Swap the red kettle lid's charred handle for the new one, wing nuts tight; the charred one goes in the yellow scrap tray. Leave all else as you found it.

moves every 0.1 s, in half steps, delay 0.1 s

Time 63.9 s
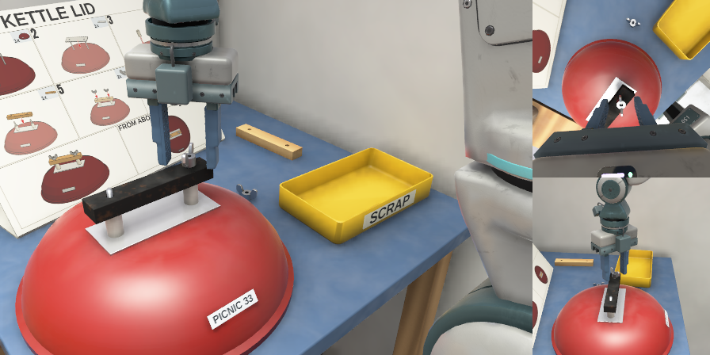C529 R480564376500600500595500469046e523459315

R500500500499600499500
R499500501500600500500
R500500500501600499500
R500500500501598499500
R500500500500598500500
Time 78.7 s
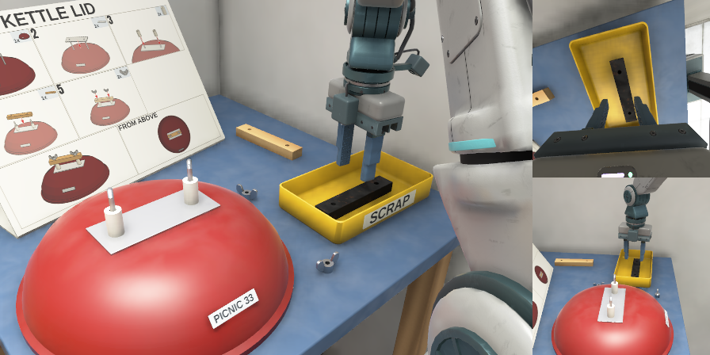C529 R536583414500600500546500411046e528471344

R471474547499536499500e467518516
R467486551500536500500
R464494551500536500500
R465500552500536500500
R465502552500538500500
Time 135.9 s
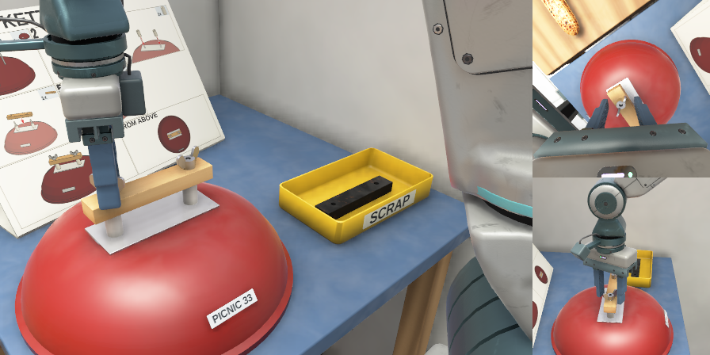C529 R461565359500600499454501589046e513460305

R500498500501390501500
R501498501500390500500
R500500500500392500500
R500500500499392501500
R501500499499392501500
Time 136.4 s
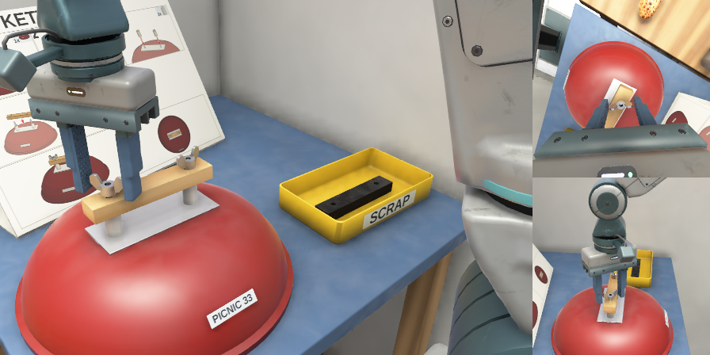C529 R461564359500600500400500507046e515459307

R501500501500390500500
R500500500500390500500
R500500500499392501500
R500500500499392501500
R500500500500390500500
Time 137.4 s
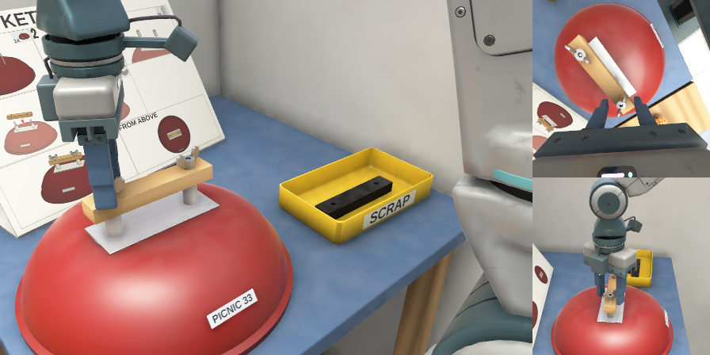C529 R461564359500600499539499408046e518459311

R500500500501392501500
R500500500501392501500
R500500500499390501500
R500500500499390501500
R500500500500392500500e501500501
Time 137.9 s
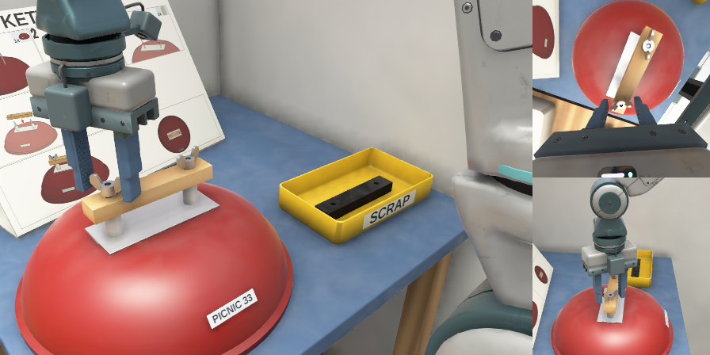C529 R461564359500600500599500485046e520459313

R501500499500392500500
R500500500499390501500
R501500501499404501460
R500500500500466500460
R499500499500534500469
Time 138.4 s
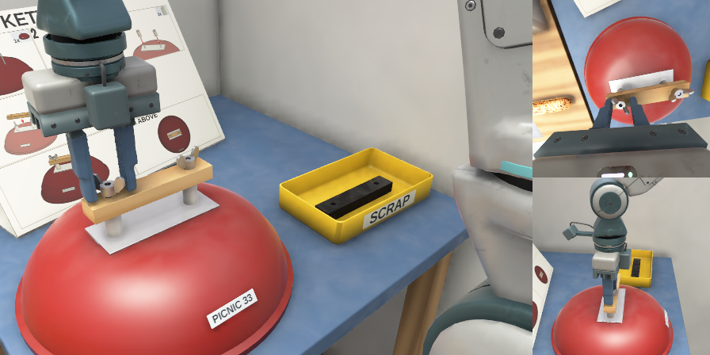C529 R461564359500600500580500560014e521459314

R500500500500582500500
R500500500500604500500
R500500500501610499500
R500500500501612499500
R500500500501612499500
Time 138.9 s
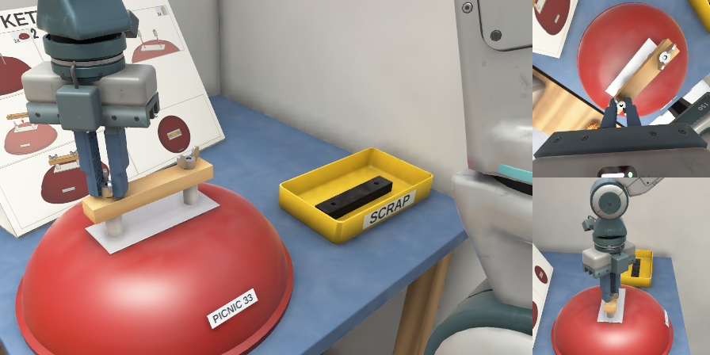C529 R461564359500600500596500474014e520459313

R500500500501612499500
R500500500501612499500
R500500500500612497500
R500500500499612499500
R500500500500612500500
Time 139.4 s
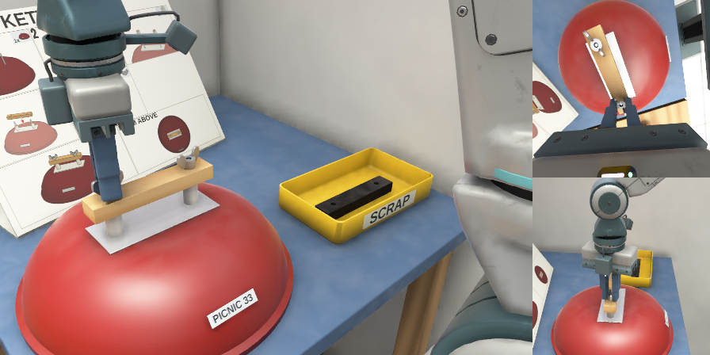C529 R461564359500600500526500403014e518459311

R500500500501612499500
R500500500499612499500
R500500500499612499500
R500500500501610499500
R500500500501610499500
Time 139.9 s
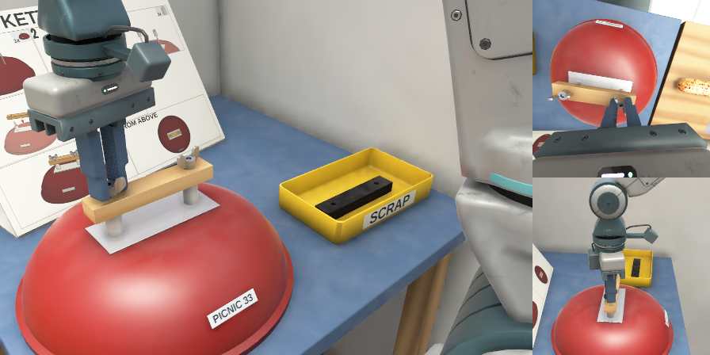C529 R461564359500600500430500429014e517459309

R500500500500612500500
R500500500500612500500
R500500500500612497500
R500500500500612497500e487500488
R500500500501612499500
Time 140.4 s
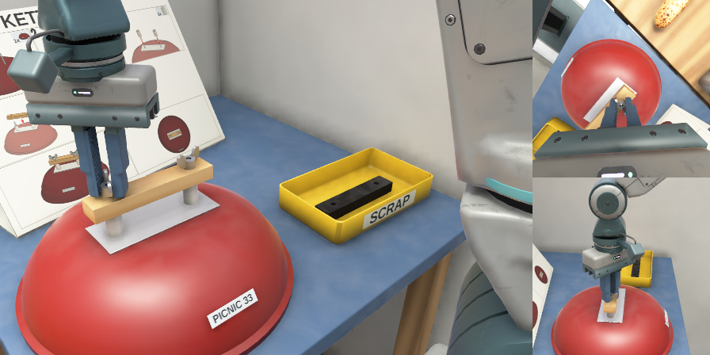C529 R461564359500600500403500525014e514459307

R500500500501612499500
R500500500500612500500
R500500500500612500500
R500500500501612499500
R500500500501612499500
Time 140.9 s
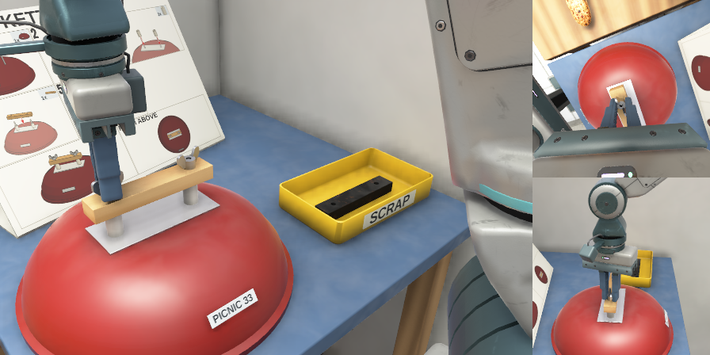C529 R461564359500600500473500596014e512460304

R500500500500612500500
R500500500500612500500
R500500500499604499500
R500500500499564499500
R500500500500524500500
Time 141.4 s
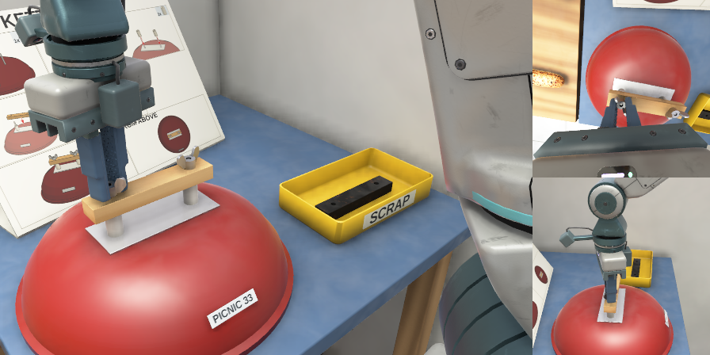C529 R461564359500600499559501581014e510460302

hold
hold
R500500500500454500532
R500500500500408500500
R500500500500390500500
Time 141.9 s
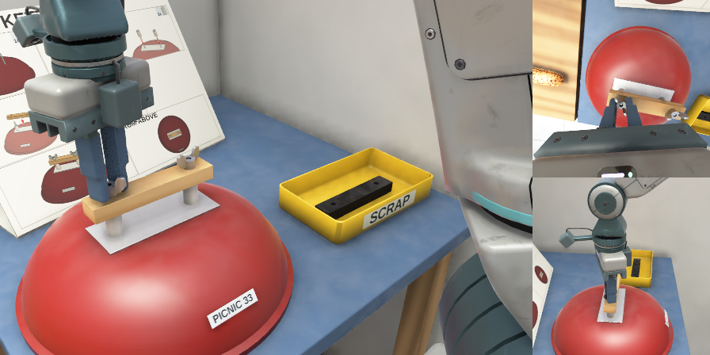C529 R461565359500600500532500595045e511460303

R500500500499390501500
R500500500499390501500
R500500500499390501500
R500498500499390501500
R500498500499390501500
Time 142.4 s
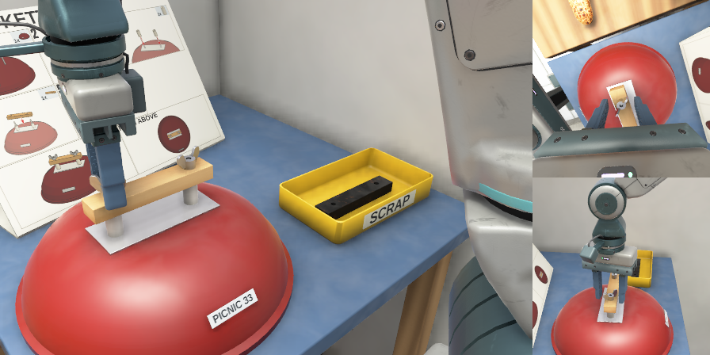C529 R461564359500600500435500576046e513460306

R500500500499390501500
R500500500500390500500
R500500500501392501500
R500500500499392501500
R501500499499390501500
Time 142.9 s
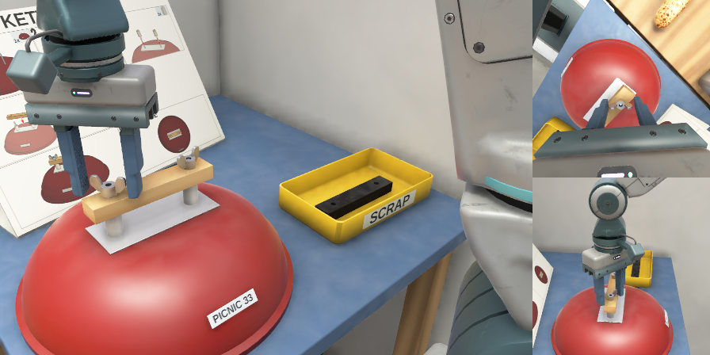C529 R461564359500600500401500484046e515459308

R500500500499390501500
R500500500500390500500
R500500500500390500500
R500500500499390501500
R500500500499390501500
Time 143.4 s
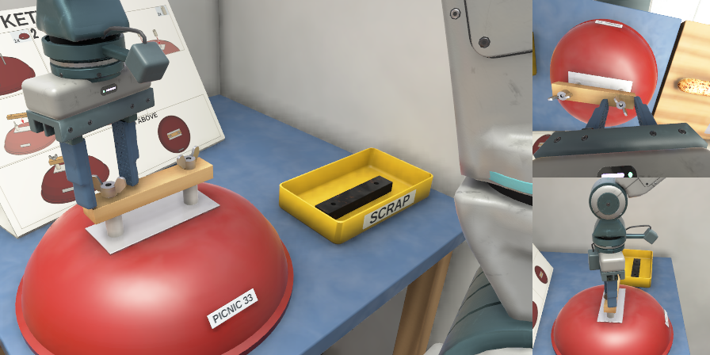C529 R461565359500600500463500407046e517459310

R500500500500390500500
R500500500500392500500
R500498500499392501500
R500500500499390501500
R500500500500390503500e503500500
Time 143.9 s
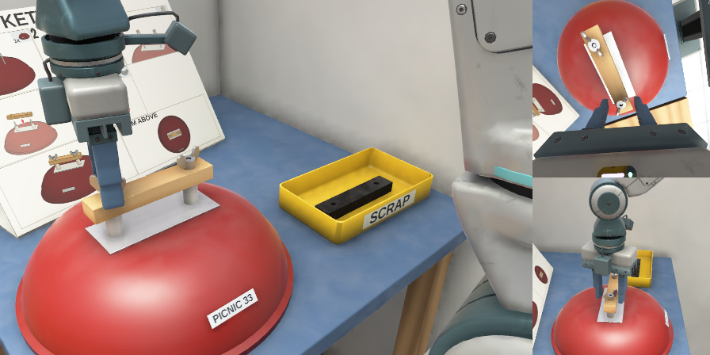C529 R461564359500600499560499420046e519459312

R500500500500390503500
R500498500500390500500
R501500501500390500500
R500500500499390501500
R500500500499390501500
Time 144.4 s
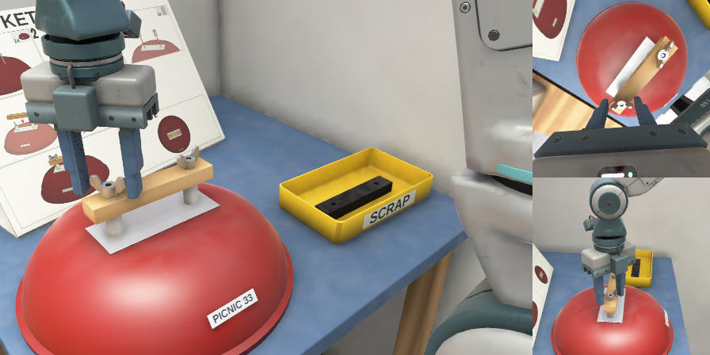C529 R461564359500600499599500511046e520459313

R500500500501390501500
R500500500501404501460
R501500499500466500460
R500500500500534500475
R500500500500582500500
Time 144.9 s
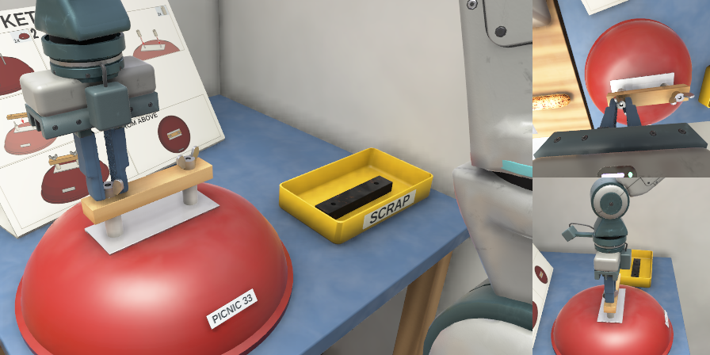C529 R461564359500600500583500555014e521459314

R500500500500604500500
R500500500500612500500
R500500500500612500500
R500500500499612499500
R500500500500612497500
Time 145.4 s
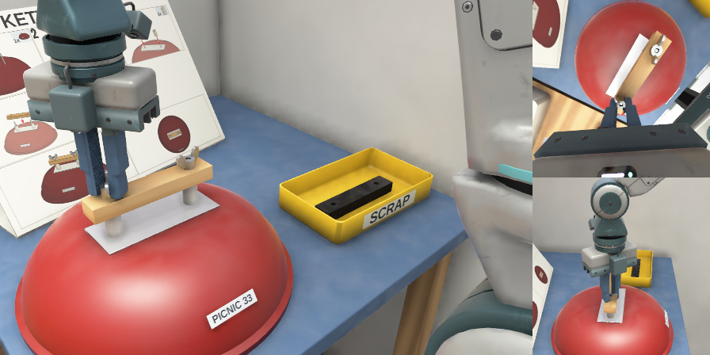C529 R461564359499600500591500459014e519459312

R500500500500612497500
R500500500500610497500
R500500500500610500500
R500500500500612500500
R500500500500612497500
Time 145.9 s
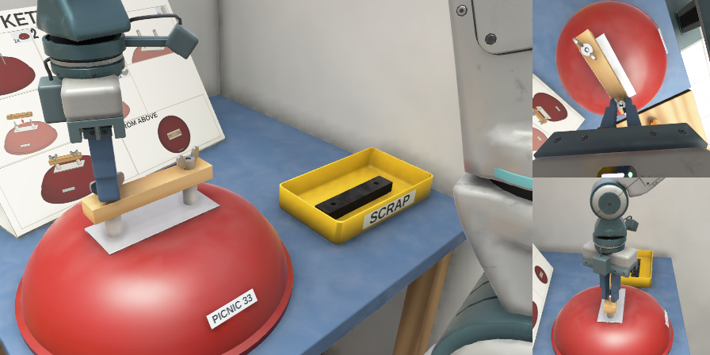C529 R461564359499600500511500401014e518459311

R501500501500612497500
R501500501500612500500
R500500500500612500500
R500500500501612499500
R501500501501612499500
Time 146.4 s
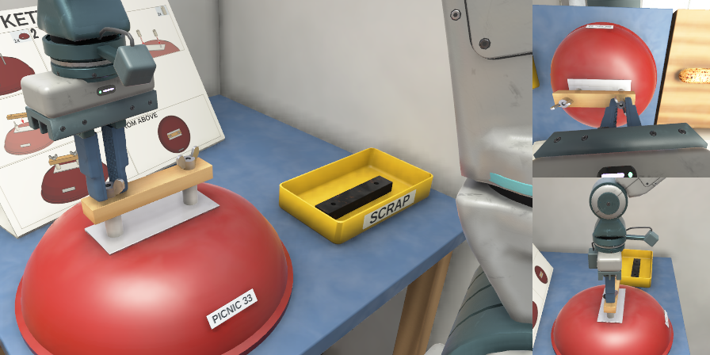C529 R461564359500600500419500441014e516459309

R501500501500612500500
R500500500500612500500
R501500501499612499500e487502488
R501500501500612497500
R501500501501612499500
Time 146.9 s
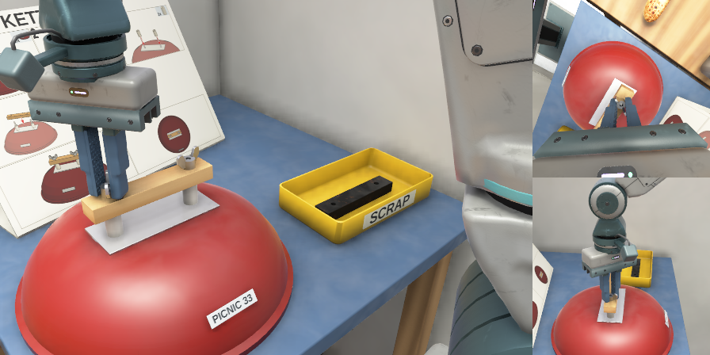C529 R461564359500600500408500540014e514460306

R501500501501612499500
R501500501501612499500
R501500501501612499500
R501500501501612499500
R501500501501612499500
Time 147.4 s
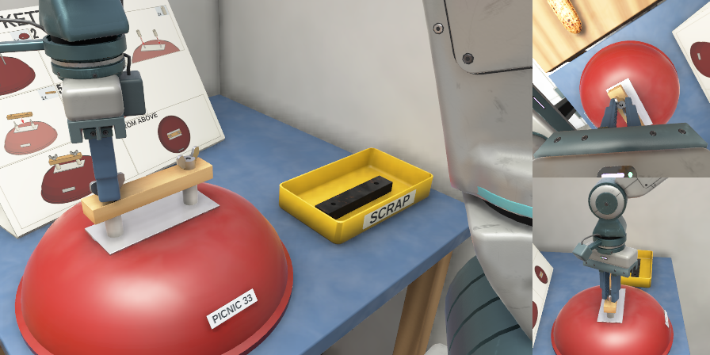C529 R461565359500600500489500599014e512460304

R501500501501612499500
R501502501500604500500
R501500501500564500500
R501500501499524499500
hold
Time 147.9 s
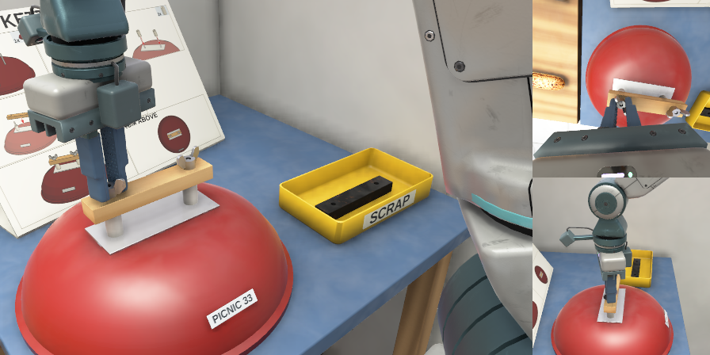C529 R461565359500600500556501583014e510460302

hold
R501500501500452500532
R500500500501406501500
R500500500501390501500
R499500499500390500500
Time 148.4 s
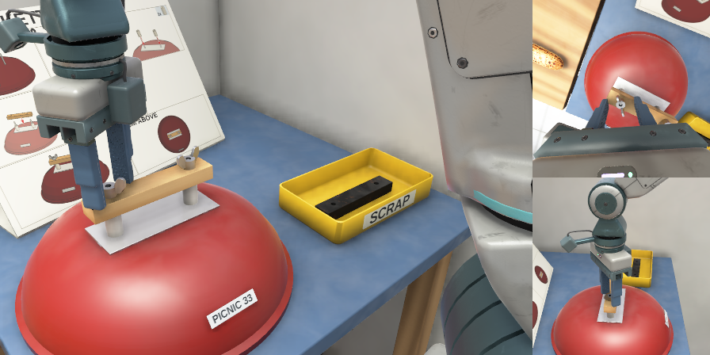C529 R461565359500600500506500600046e512460304

R500500500499390501500
R500500500499390501500
R500500500500390500500
R499500499500390500500
R500500500499390501500
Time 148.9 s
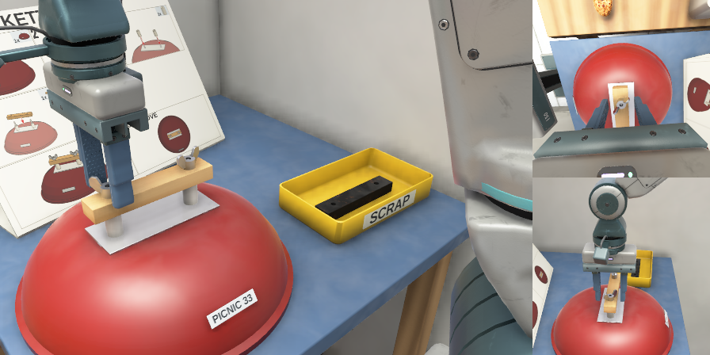C529 R461565359500600500418500557046e514460306

R501500501499392501500
R500500500500392500500
R499500499500390500500
R500498500499390501500
R501498501499390501500
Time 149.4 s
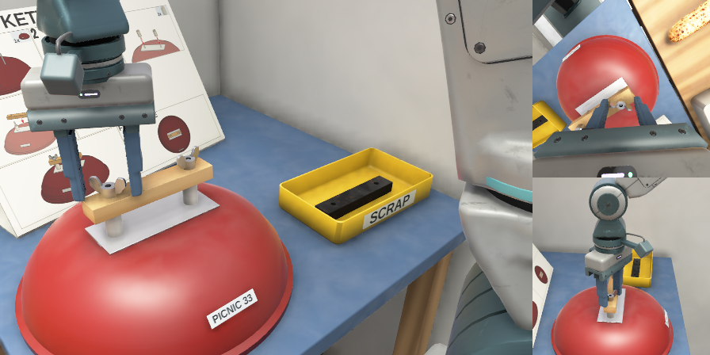C529 R461565359500600500409500459046e516459308

R500500500500390500500
R500500500500390500500
R500500500500390500500
R500500500499392501500
R500500500499392501500
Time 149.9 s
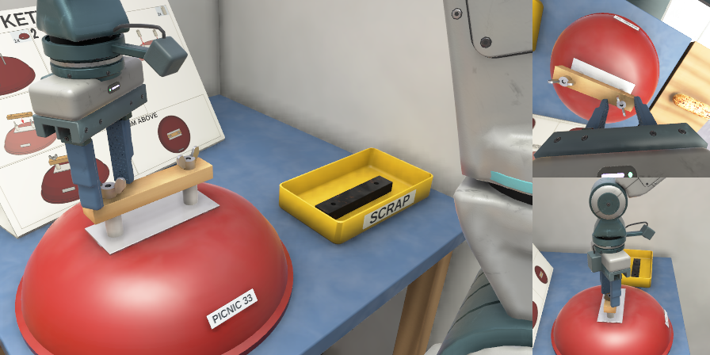C529 R461565359500600500488500401046e517459311

R500500500500390500500
R500500500500390500500
R500500500499390501500
R501500501499390501500
R500500500500390503500
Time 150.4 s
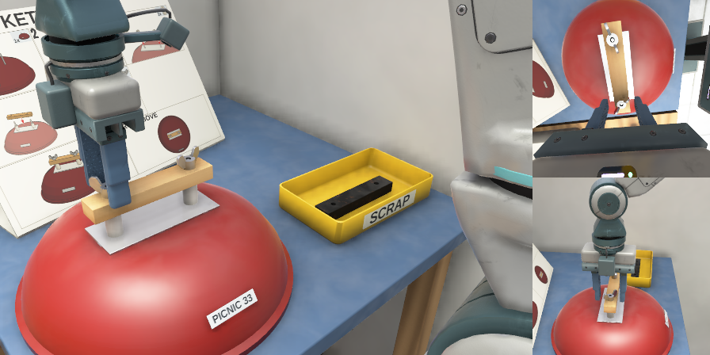C529 R461565359500600499579500438046e519459313

R500500500500390503500
R500500500500390500500
R500500500500392500500
R500500500500396500500e501500501
R500500500499420501500
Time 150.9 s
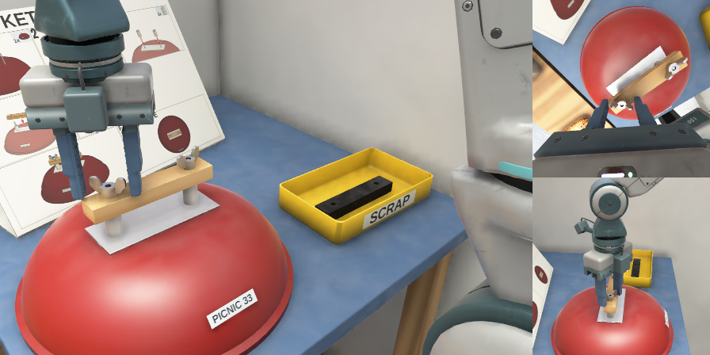C529 R461565359500600500594500534046e520459314

R500500500499448501500
R501500501500462500500
R500500500500464500500
R499500499500464500500
R500500500500472500460e513500515
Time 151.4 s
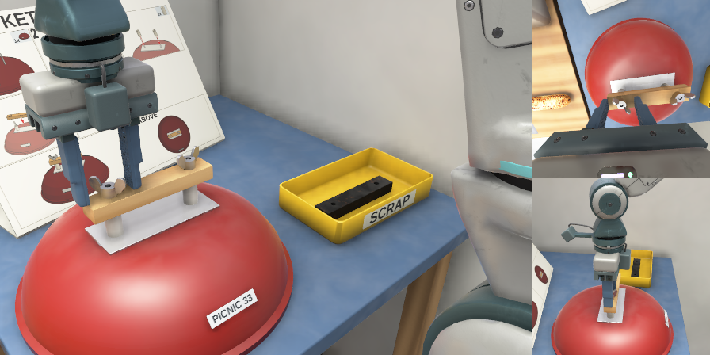C529 R461565359500600500572500569046e521460315

R501500499500508500460
R501500501500550500460
R499500499500584500483
R497500500500604500500
R499500499501612499500
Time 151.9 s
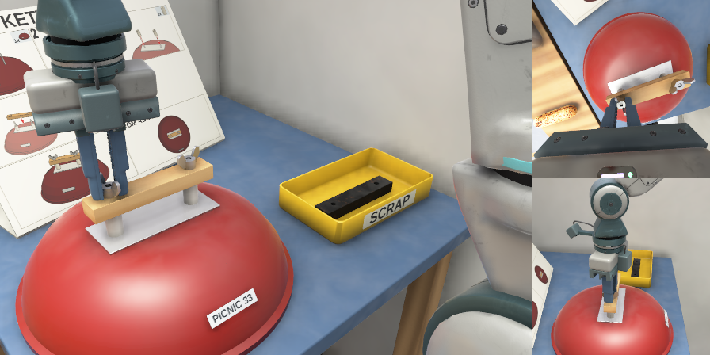C529 R461565359500600499597500526014e521459316

R499500499501612499500
R499500499501612499500
R499500499501612499500
R500500500500612500500
R500500500500612500500
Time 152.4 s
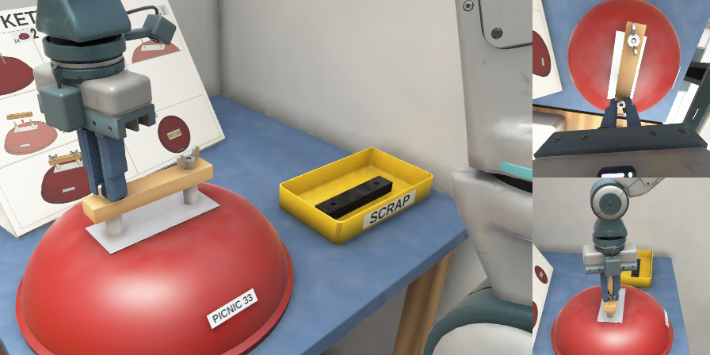C529 R461565359500600500571500429014e520459313

R500500500500612500500
R500500500500612497500
R500500500500612497500
R500500500500612500500
R499500499500612500500
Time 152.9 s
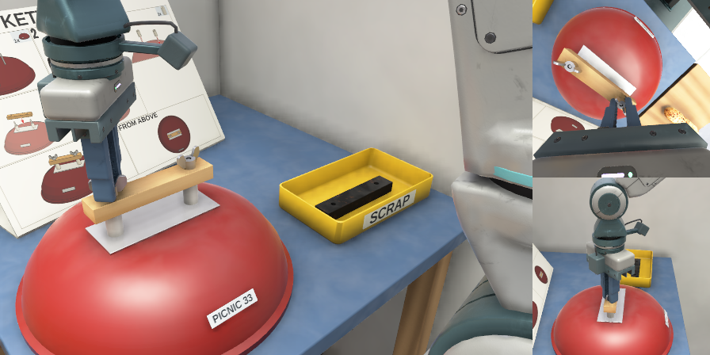C529 R461565359500600500474500403014e518459311

R499500499500612500500
R500500500501612499500
R499500499500612497500
R499500499499612499500
R499500499500612500500
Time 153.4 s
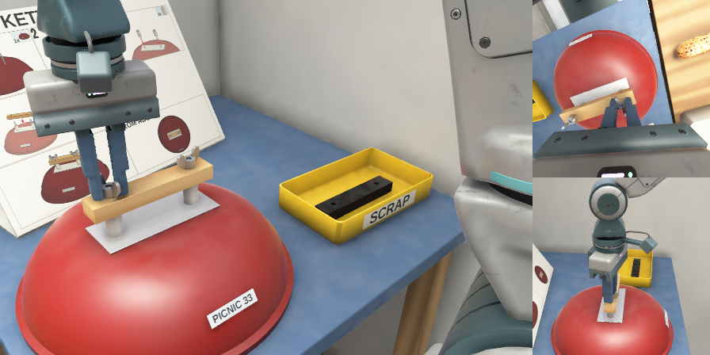C529 R461565359500600500403500474014e516459310

R499500499501612499500
R499500499501612499500
R499500499500612500500
R499500499500612500500
R499500499500610500500
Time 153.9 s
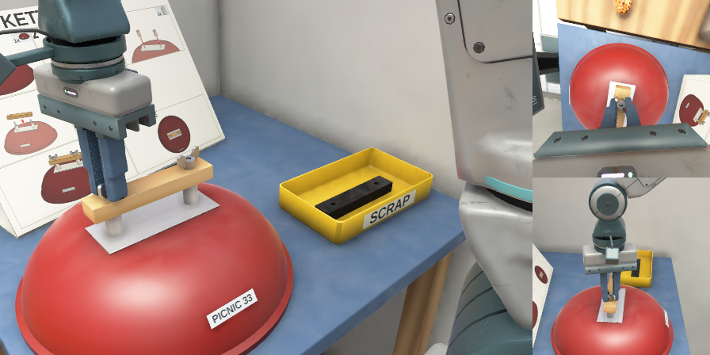C529 R461565359500600500429500570014e515459308

R499500499501610499500
R500500500501612499500
R500500500500612500500
R500500500500612500500
R500500500500604500500
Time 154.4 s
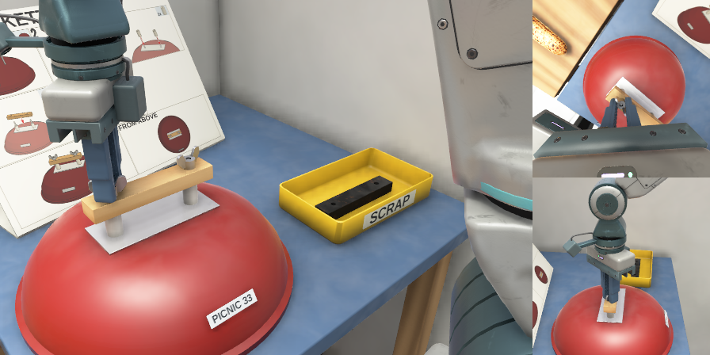C529 R461565359500600500525500597014e513460305

R500500500500566500500
R500500500499524499500
hold
R499500501500500500500
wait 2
R499500501500458500532
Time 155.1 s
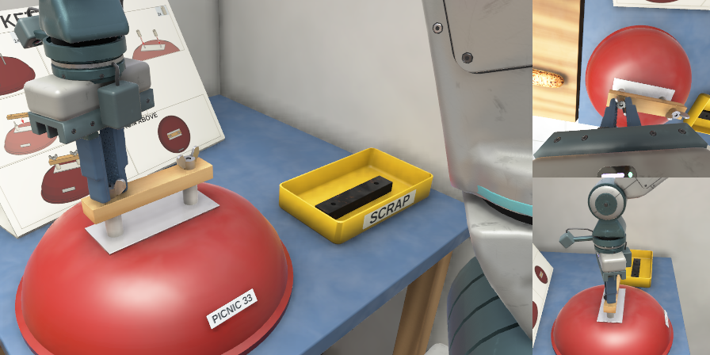C529 R461565359500600500552500586014e512460305

R499500501500418500500
R499500501500400503500
R500500500500398503500
R500500500499398501500
R500500500500398500500
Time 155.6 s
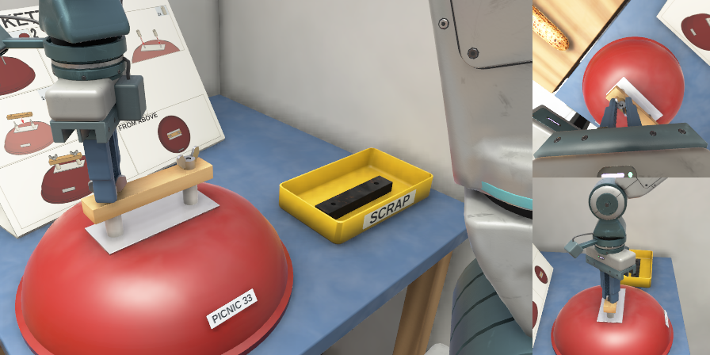C529 R461565359500600500478500598043e514459307

R500500500500398500500
R500500500499400501500
R500500500499400501500
R500500500499400501500
R500500500500400500500
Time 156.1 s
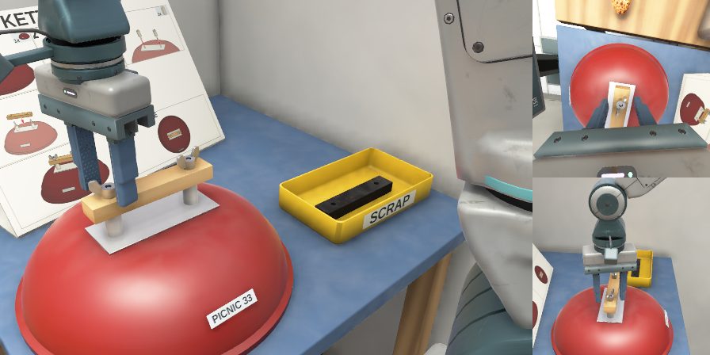C529 R461565359500600500408500539046e516459309

R500500500500400500500
R500500500499400501500
R500498500499400501500
R500498500500400500500
R500500500500412500460
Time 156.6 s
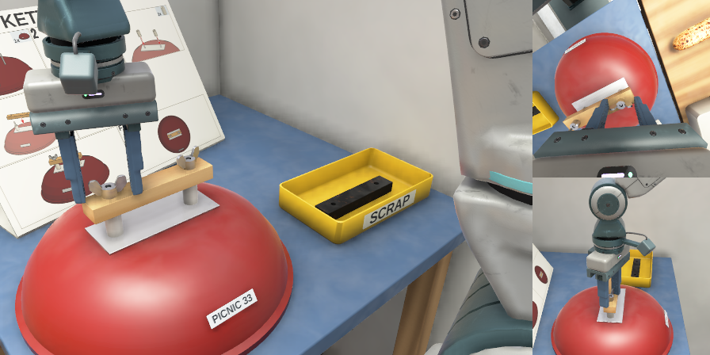C529 R461565359500600500414500449046e517459311

R500500500500470500460
R500500500500536500464
R500500500500580500500
R500500500500598500500
R500500500501604499500
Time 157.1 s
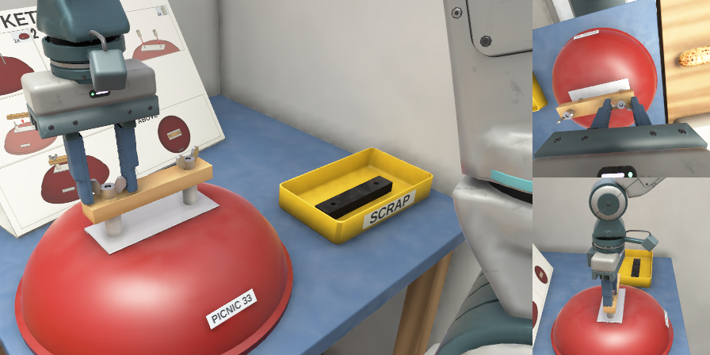C529 R461565359500600500408500460035e517459310

R500500500501604499500
R500500500501604499500
R500500500499604499500
R500502500499604499500
R500502500500606497500
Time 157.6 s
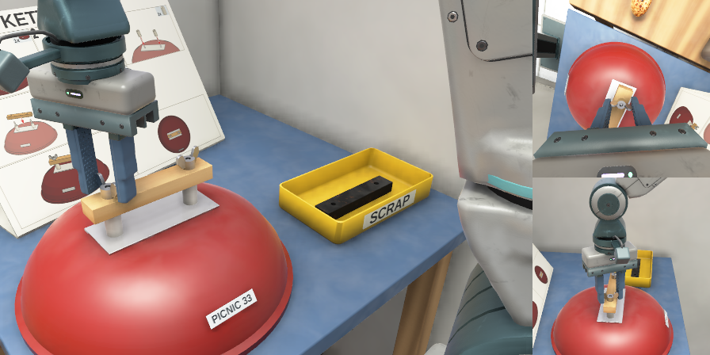C529 R461565359500600500416500553035e515459308

R500504500500606497500
R500504500500604500500
R500506500500604500500
R500506500501604499500
R500506500501604499500
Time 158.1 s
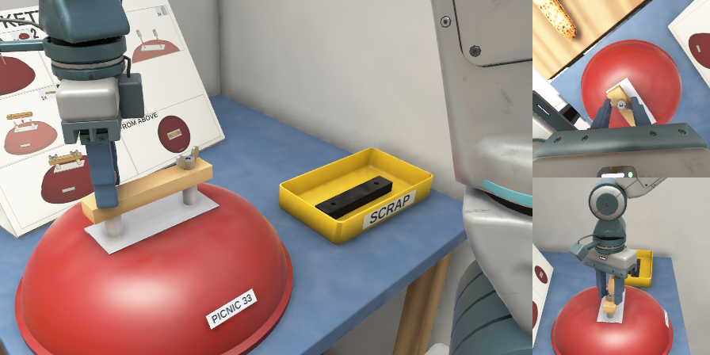C529 R461565359500600500497500600035e513460306

R500506500501598499500
R500506500500562500500
R500506500500524500500
hold
hold
